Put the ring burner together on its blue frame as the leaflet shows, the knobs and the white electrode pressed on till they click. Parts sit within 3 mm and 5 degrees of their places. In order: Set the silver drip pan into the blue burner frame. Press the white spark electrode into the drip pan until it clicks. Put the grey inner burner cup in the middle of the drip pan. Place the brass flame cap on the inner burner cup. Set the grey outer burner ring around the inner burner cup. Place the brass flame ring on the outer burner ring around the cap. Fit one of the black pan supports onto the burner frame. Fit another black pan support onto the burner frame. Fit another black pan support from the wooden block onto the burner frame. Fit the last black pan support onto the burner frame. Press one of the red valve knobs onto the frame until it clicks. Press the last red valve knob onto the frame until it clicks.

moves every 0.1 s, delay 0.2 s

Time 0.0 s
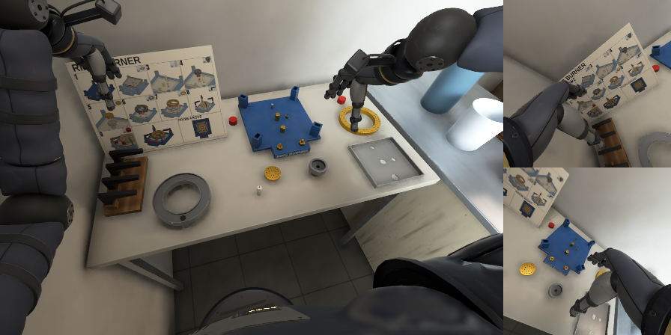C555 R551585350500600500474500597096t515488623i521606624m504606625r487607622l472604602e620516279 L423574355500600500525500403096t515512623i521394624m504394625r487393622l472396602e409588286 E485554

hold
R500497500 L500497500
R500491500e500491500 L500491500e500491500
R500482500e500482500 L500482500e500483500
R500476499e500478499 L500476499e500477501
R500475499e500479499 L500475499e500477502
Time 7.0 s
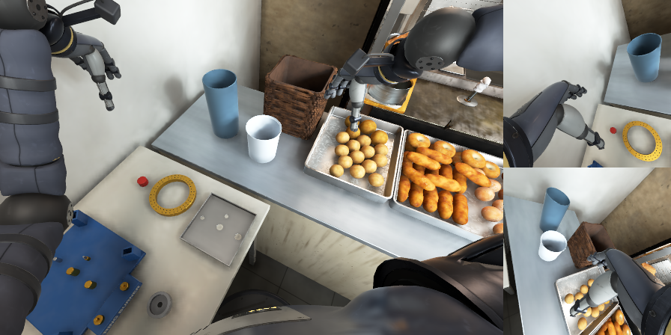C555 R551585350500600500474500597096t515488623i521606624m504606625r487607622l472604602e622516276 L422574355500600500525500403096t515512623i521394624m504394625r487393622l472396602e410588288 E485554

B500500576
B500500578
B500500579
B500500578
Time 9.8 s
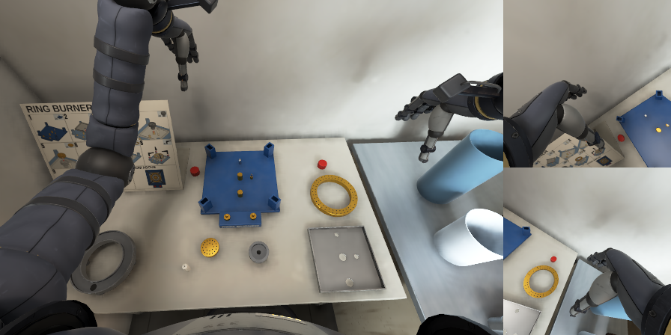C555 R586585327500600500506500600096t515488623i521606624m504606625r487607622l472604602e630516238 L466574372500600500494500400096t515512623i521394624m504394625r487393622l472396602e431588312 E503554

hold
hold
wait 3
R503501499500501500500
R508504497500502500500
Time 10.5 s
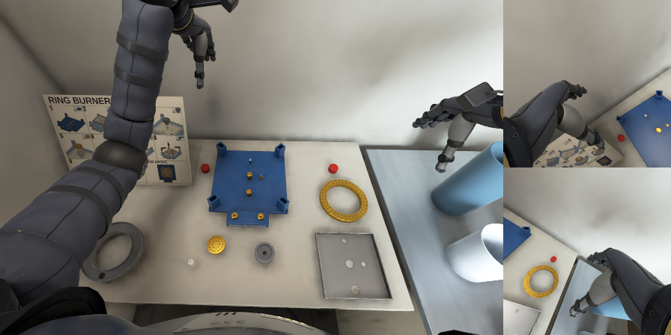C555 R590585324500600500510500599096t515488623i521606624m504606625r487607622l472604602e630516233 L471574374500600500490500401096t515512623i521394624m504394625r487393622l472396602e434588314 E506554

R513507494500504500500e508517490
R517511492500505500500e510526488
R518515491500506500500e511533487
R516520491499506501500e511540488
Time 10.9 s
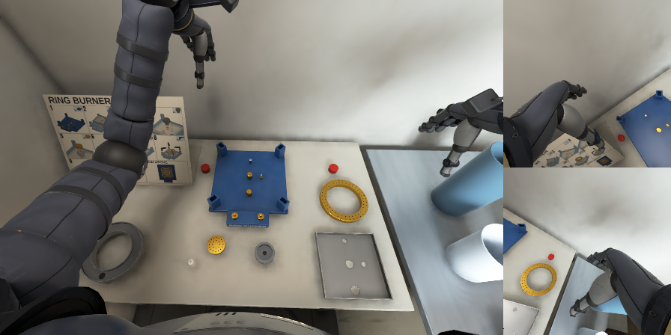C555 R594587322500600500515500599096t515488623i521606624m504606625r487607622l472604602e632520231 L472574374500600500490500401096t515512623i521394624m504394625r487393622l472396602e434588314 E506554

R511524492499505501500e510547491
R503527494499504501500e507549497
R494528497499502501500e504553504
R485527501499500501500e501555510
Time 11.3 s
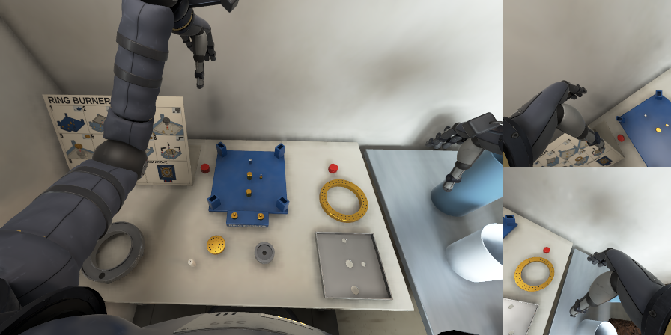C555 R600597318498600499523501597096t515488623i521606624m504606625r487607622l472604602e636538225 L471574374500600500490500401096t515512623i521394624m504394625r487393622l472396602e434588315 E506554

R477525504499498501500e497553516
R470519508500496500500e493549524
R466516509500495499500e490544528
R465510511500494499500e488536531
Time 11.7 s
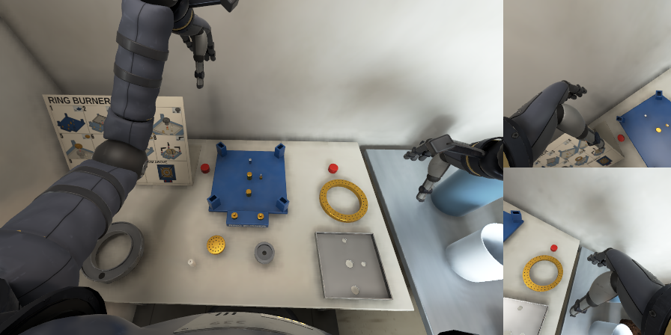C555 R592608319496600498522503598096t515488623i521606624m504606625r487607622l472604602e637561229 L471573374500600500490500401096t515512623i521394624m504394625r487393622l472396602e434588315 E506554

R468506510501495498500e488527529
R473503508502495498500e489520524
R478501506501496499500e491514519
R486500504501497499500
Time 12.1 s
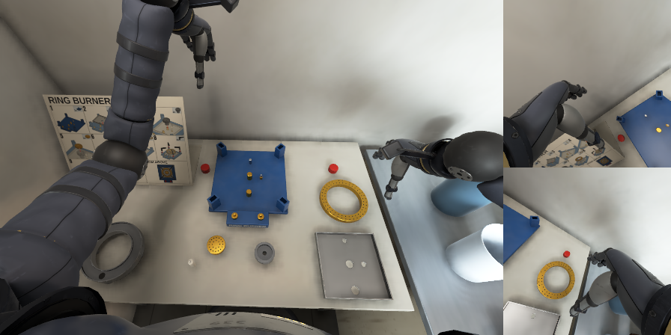C555 R578612324499600499514501599096t515488623i521606624m504606625r487607622l472604602e632578242 L471574374500600500490500401096t515512623i521394624m504394625r487393622l472396602e434588314 E506554

R494500502
R498500500
hold
hold
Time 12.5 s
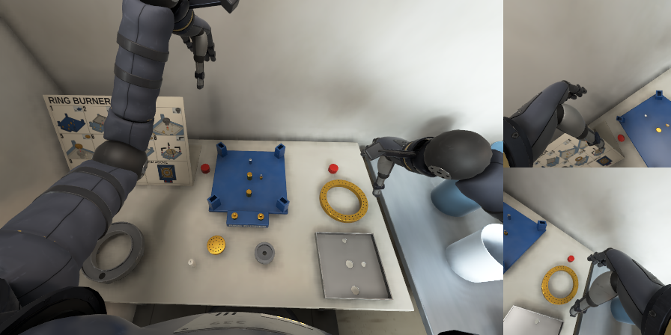C555 R573613325500600500510500599096t515488623i521606624m504606625r487607622l472604602e629582248 L472574374500600500490500401096t515512623i521394624m504394625r487393622l472396602e434588314 E506554

hold
Ri501500500r500492501l500499501
Ri502500500m501500500r500462496l502480507
Rm502500500r502437471l505448499
Ri502500500m502500500r502445450l507437472
Rr502471450l505457452
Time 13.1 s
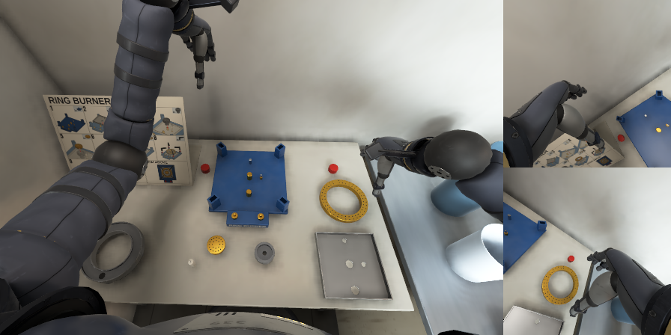C555 R573613325500600500510500599096t515488623i522605624m504606625r487583622l473593607e629582248 L471574374500600500490500401096t515512623i521394624m504394625r487393622l472396602e434588314 E506554

Rr501494471
Rl500500480
Rr501501497
Rl501500498
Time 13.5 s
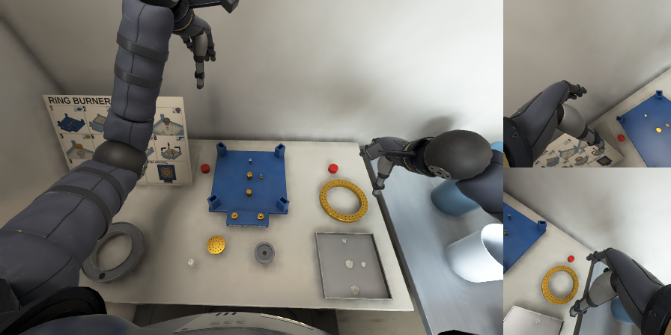C555 R573613325500600500510500599096t515488623i524605624m506606625r490540568l478539563e629582248 L471574374500600500490500401096t515512623i521394624m504394625r487393622l472396602e434588314 E506554

Li501500500r500508501l500501501
Li502500500m501500500r500538496l502520507
Lm502500500r502563471l505552499
Li502500500r502555450l507563472
Lr502529451l505543452
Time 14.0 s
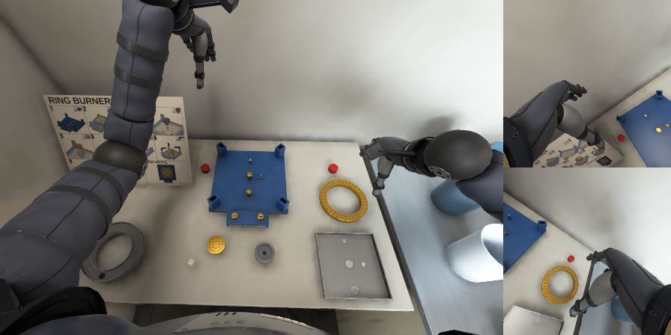C555 R573613325500600500510500599096t515488623i524605624m506606625r491541566l479539560e629582248 L471574374500600500490500401096t515512623i522395624m504394625r487405623l472400605e434588314 E506554

Lr501506471
Ll500500480
Lr501499497
R500496499t500508501i500489501m500492500 L499502495500502500500t500492501i500511501m500508500r500500498l501500498
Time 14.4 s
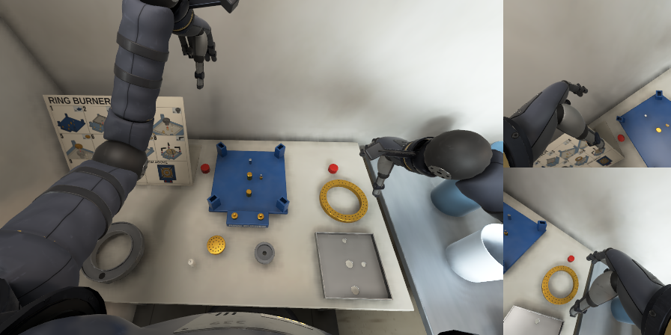C555 R573613325500600500510500599096t515488623i524605624m506606625r491541566l479539560e629582248 L471574374500600500490500401096t515512623i524395624m506394625r489460570l478462565e434588314 E506554

R500488499t500512501i500485501m500488500 L498505486500505499500t500488501i500515501m500512500e489507495
R500479500t500512501i500486500m500488500 L495509474500510498500t500488501i500514500m500512500e478513490
R499471500t500512500i500489500m500488500 L492514463499515497500t500488500i500511500m500512500e467517483
R498471499t500513500i500488500m500488500 L490519455498519496500t500487500i500512500m500512500e454516476
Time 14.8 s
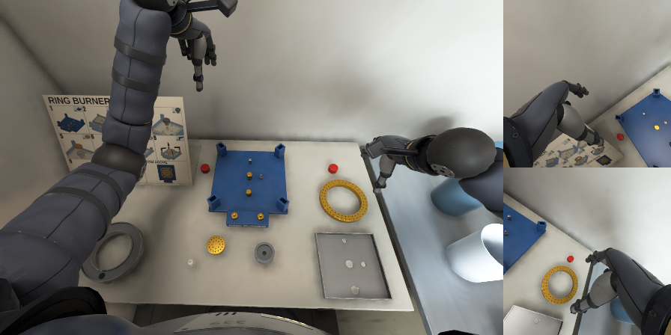C555 R573610325500600500510500599088t515495624i524595626m506600625r491541566l479539560e629582248 L471575371501600500486500401088t515505624i524405626m506401625r490460566l479461560e432590313 E506554

R499478500t500513500i500487500m500488500 L490522449498521495500t500487500i500513500m500512500e442511470
R500487500t500512500i500488500m500488500 L491525447498521495500t500488500i500512500m500512500e437504464
Rt500511500i500488500m500488500 L491526447497521496500t500489500i500512500m500512500e434496458
Rt500510500i500488500m500488500 L491527447496522496500t500490500i500512500m500512500e443495454
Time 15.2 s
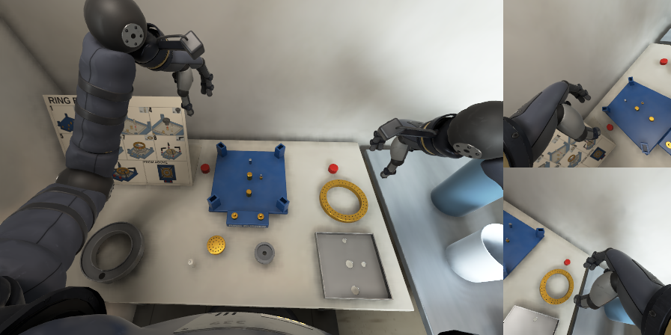C555 R572599325500600500510500599058t515510624i524580625m506585625r491541566l479539560e629579253 L468583352506600498460501408058t515490624i524420625m506415625r490460566l479461560e413596303 E506554

Rt500509500i500488500m500488500 L492529448496521496500t500491500i500505500m500512500e458504451
R500500500t500509500i500494500m500488500 L492531449496521496500t500491500i500505500m500505500e470509450
Rt500510500i500495500m500495500 L492533451496520497500t500497500m500505500e475509449
Rt500506500m500494500 L492534453496519497500t500496500e479506449
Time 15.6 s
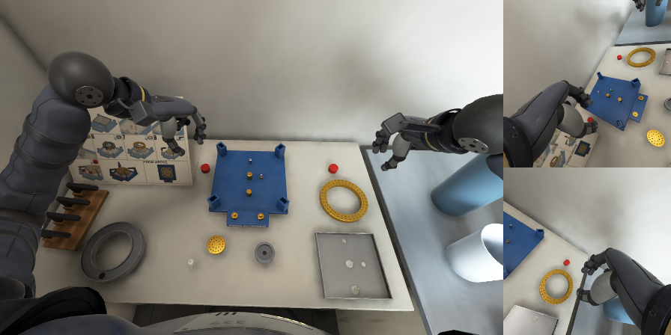C555 R573598325500600500510500599031t515522624i524566626m506570625r491541566l479539560e629579253 L464595329509599492433500426032t515478624i524433625m506430625r490460566l479461560e389596284 E506554

Rt500504500 L493536454496519497500t500497499i500503499m500503499e483503449
Rt500503499i500497499m500497499 L493539456496518498500t501485496i499508498m500508497r500499498l500500498e487501452
Rt501515496i499492498m500493497r499500498l500500498 L494542459496517499500t500497499i500502499m500502499r500499500l500500499e491500456
Rt500502500i500501500m501500500r499500500l500500499 L495545463497515499500t501490498i499504499m500505499r500499498l500500498e495500459
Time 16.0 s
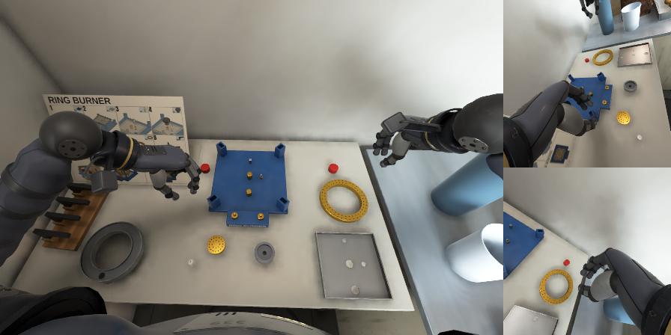C555 R573597325500600500510500599016t515530625i524561626m506562626r491541566l479539560e629579254 L461610307510598484414500449023t515473624i524436625m506435625r490460566l479461560e379599261 E506554

Ri500502501m500501501 L495548468497513499500t499506502i500495501m500496502r500500501l500500501e498501463
Rr500500501l500500501 L495549474497511499500e502503471
L497547482498508500500
L499540489499505500500
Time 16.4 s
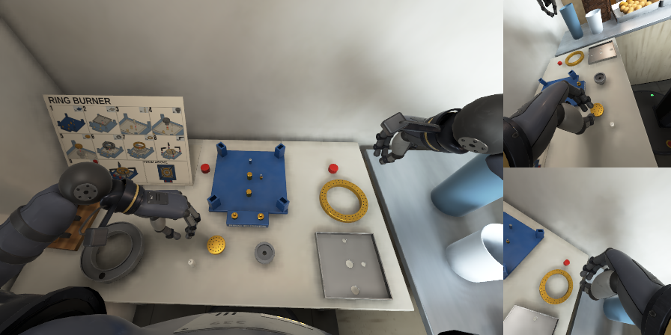C555 R573598325500600500510500599009t515536624i524559625m506559625r490540566l479539559e629579254 L458630290507597477405500470010t516464623i523440624m506439624r490459565l478461558e376599242 E506554

R500500500 L499529495
L499516499
L500506499
hold
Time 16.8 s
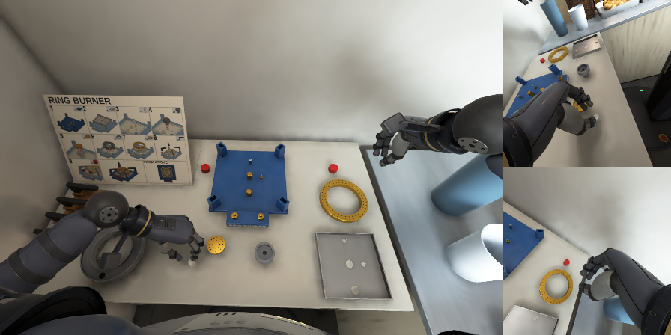C555 R573598325500600500510500599012t515533624i524560626m506560625r490540566l479539560e629579254 L457648285506596474402500478020t515470624i523436625m506435625r490460566l478461560e378602235 E506554

hold
hold
hold
R498502501500499500500
R495507502500498500500e496509502
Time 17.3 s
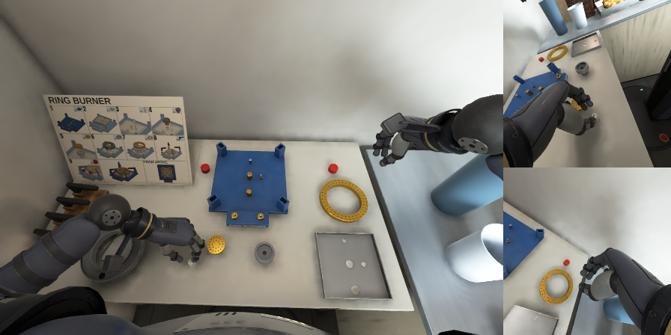C555 R573598325500600500510500599012t515533624i524560626m506560625r490540566l479539560e629579254 L457649284506596474402500478020t515470624i523436625m506435625r490460566l478461560e378602235 E506554

R492512503500496501500e492518501
R490515504500494501500e489525500
R489520504500494501500e485531499
R489525502500495501500e481536496
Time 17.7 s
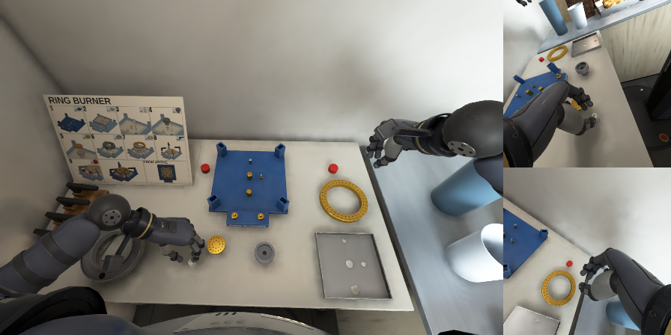C555 R570601326499600500506500600012t515533624i524560626m506560625r490540566l479539560e627583254 L457649284506597474402500478020t515470624i523436625m506435625r490460566l478461560e378602235 E506554

R489529500500495501500e477540491
R490533498499496501500e473542486
R493537495498497501500e470542480
R497540491498499501500e468541473
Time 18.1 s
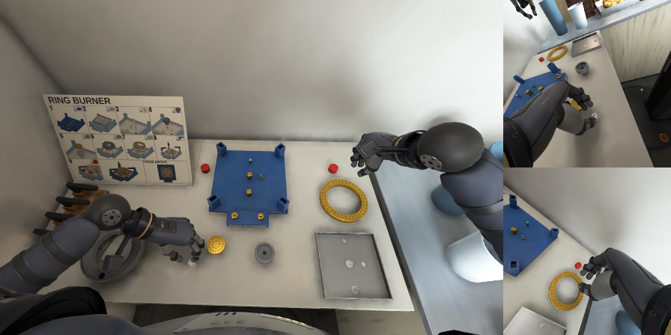C555 R565613327498600499497501600012t515533624i524560626m506560625r490540566l479539560e619598252 L457649284506597474402500478020t515470624i523436625m506435625r490460566l478461560e378602235 E506554

R500542487497500500500e466538468
R503542482495501499500e464532466
R506542478494503499500e465526464
R507540475493503498500e467521464
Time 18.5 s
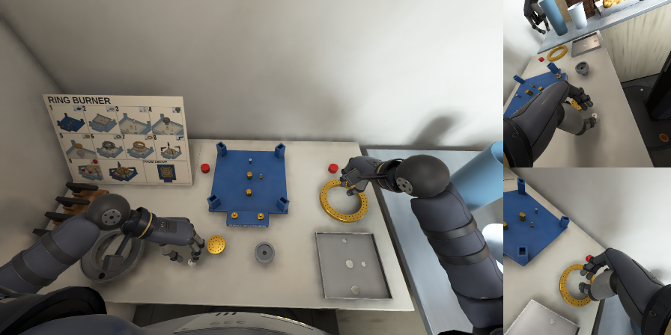C555 R564631322496600494496505600012t515533624i524560626m506560625r490540566l479539560e605616241 L457649284506597474402500478020t515470624i523436625m506435625r490460566l478461560e378602235 E506554

R507536474493503498500e470515467
R507530476494503498500e475510471
R506524479495502498500e481506477
R504517485496502498500e486504485
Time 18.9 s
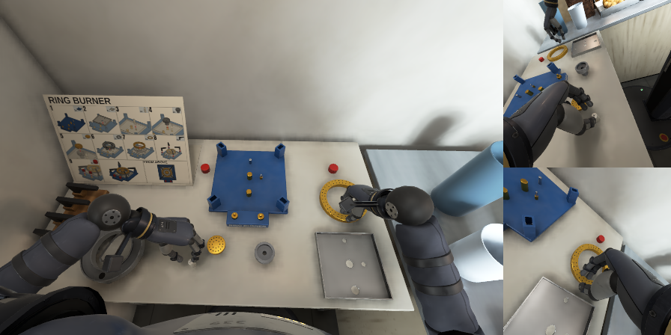C555 R567648311498599484501516599012t515533624i524560626m506560625r490540566l479539560e590626225 L457649284506597474402500478020t515470624i523436625m506435625r490460566l478461560e378602235 E506554

R502509492497501499500e492502492
R501503497
hold
hold
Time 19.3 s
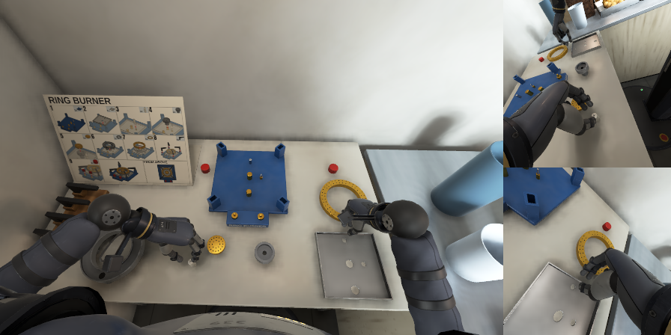C555 R569654305499598479503521598012t515533624i524560626m506560625r490540566l479539560e584628218 L457649284506597474402500478020t515470624i523436625m506435625r490460566l478461560e378602235 E506554

R500500500 L500500500
R500506500
R501514500
R501519500501500500500
R500520500
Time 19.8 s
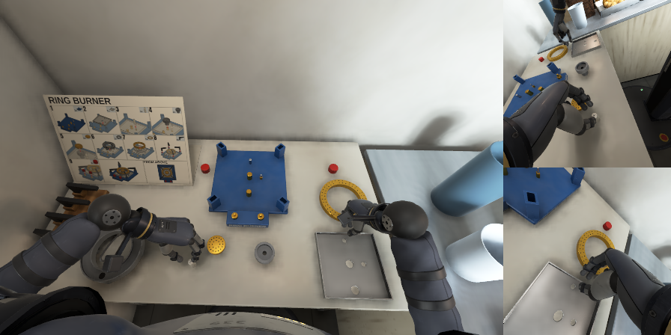C555 R569656305499598479503521598012t515533624i524560626m506560625r490540566l479539560e584628217 L457649284506597474402500478020t515470624i523436625m506435625r490460566l478461560e378602235 E506554

R500517500
R500511500
R500505500
R500502500
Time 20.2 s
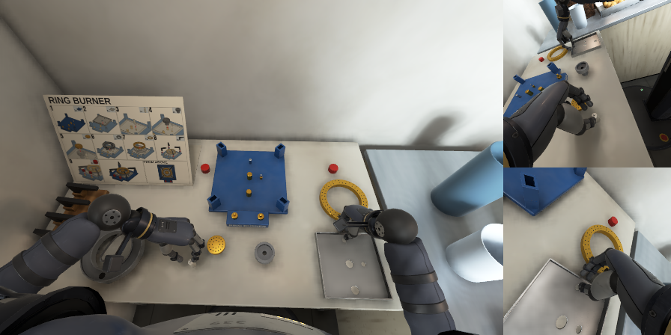C555 R569664305499598480503521598012t515533624i524560626m506560625r490540566l479539560e582627214 L457649284506597474402500478020t515470624i523436625m506435625r490460566l478461560e378602235 E506554

Ri500501500m501502500
hold
Rt500504500i500495500m500497501
Rt500505500m500497501
Rt500505500i500495500m500496500
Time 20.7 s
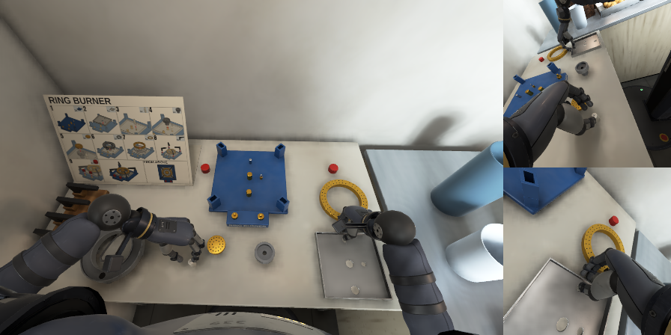C555 R569665305499598480503520598011t515533624i524560625m507559625r490540566l479539560e582627214 L457649284506597474402500478020t515470624i523436625m506435625r490460566l478461560e378602235 E506554

Rt500505500i500494500m500494500
Rt500504500i500496500m500495500
Rt500501500i500499500m500499500
Rt503525489i497489495m499491494r500500498l500500499
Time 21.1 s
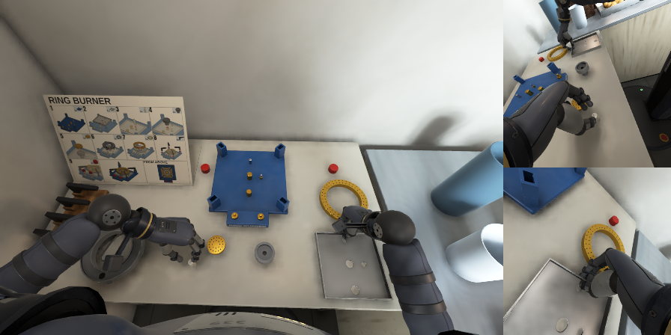C555 R569665305499598480503520598001t515538625i524554626m506554626r490540566l479539560e582628214 L457649284506597474402500478020t515470624i523436625m506435625r490460566l478461560e378602235 E506554

Rt507545471i494478488m498480486r500500497l501500497
R500499500t511555453i492470480m497473479
R500490500498500500500t511553454r500500497l501501497
R499479501497500500500t511554454i492470480m497473480r500500497l501501497
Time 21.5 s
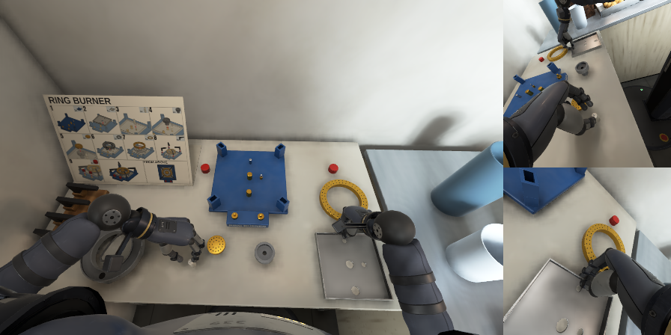C555 R569665305499598480503520598000t515540624i524552625m506553624r490540564l479539558e582627214 L457649284506597474402500478020t515470624i523436625m506435625r490460566l478461560e378602235 E506554

R496471506497500500500i492471482
R489466511r500500497l500500498
R477467523
R466471534r500501497l500500498
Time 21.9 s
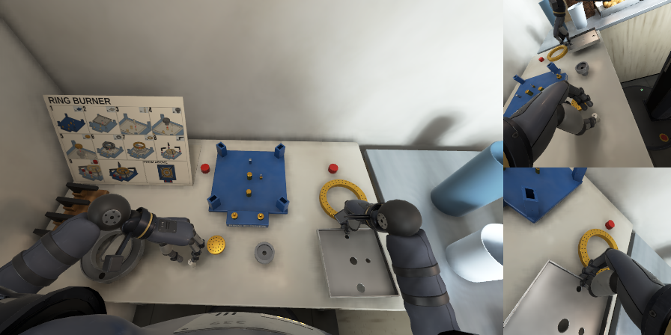C555 R568656307499597477503523597000t515541624i523551625m506553624r490540561l479540555e583628218 L457649284506597474402500478020t515470624i523436625m506435625r490460566l478461560e378602235 E506554

R459477541499501500500
R456482543e479498560
R456487543499500500500i492471481r500501498l500501498e488490558
R456490543e498482558
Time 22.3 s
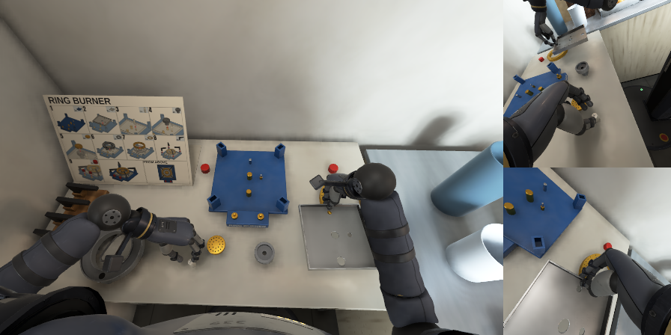C555 R552644322499597477504523597000t515541624i524551625m506553624r490541558l479540553e576630240 L457649284506597474402500478020t515470624i523436625m506435625r490460566l478461560e378602235 E506554

R456493544e502475558
R456495544r499501499l500501500e500470557
R455497544e495466555
R455499544e484467549
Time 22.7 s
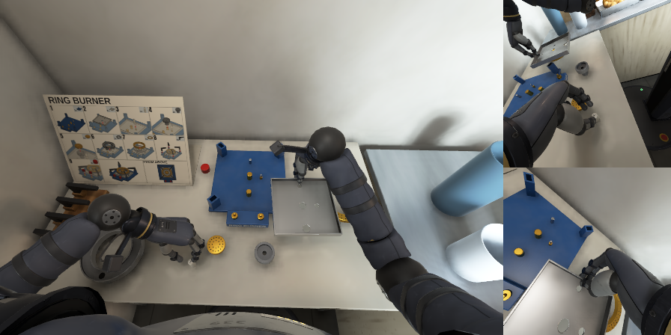C555 R533641341500597476504524597000t515541624i523551625m506553624r490542556l478541551e574623266 L457649284506597474402500478020t515470624i523436625m506435625r490460566l478461560e378602235 E506554

R455501545e467472540
R455503544e456475532
R457507540e458472528
R462510535e466467526
